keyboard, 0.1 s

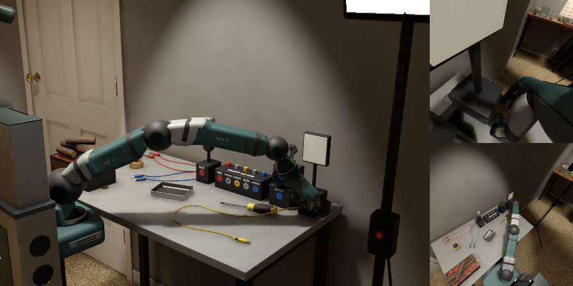R 293 635 1423, 5 89 46, 74 28 -62, 12, tips 15 27 106, 17 66 108, 7 44 67. Camera 669, 0 28 96, 100 -1 0

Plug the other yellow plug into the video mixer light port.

> r2 s1 x1 middle 0 0 1
